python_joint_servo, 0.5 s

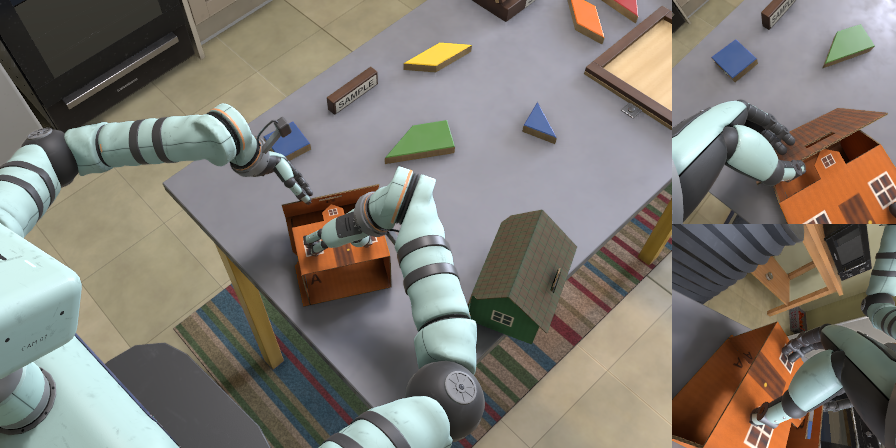R joints 67 23 -60 70 -101 89 58, 452 36 124, 18 23 -96, -76 65 1, 70, tips 12 -1 104, 17 82 105, 4 81 105. L joints 41 49 -40 109 83 -95 155, 480 145 134, 11 -74 -66, -48 -62 62, 20, tips 13 -23 104, 18 -56 106, 2 -55 107. Torso joints 408. Base. Camera 77 -411 1115, 34 41 -85, 69 -72 -7
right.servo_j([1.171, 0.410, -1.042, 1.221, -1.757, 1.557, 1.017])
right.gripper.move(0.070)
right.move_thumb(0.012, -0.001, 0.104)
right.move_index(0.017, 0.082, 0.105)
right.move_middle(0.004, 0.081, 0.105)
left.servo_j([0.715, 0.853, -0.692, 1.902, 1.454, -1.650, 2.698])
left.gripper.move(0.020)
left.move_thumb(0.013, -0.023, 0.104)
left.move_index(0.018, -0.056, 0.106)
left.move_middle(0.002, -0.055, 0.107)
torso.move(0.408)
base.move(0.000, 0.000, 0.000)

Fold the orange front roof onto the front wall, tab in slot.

right.servo_j([1.169, 0.404, -1.048, 1.215, -1.766, 1.547, 1.020])
right.gripper.move(0.067)
right.move_thumb(0.013, -0.001, 0.104)
right.move_index(0.017, 0.075, 0.106)
right.move_middle(0.004, 0.080, 0.105)
left.servo_j([0.894, 0.760, -0.765, 1.526, 1.741, -1.786, 2.419])
left.gripper.move(0.019)
left.move_thumb(0.012, -0.023, 0.105)
left.move_middle(0.003, -0.055, 0.105)
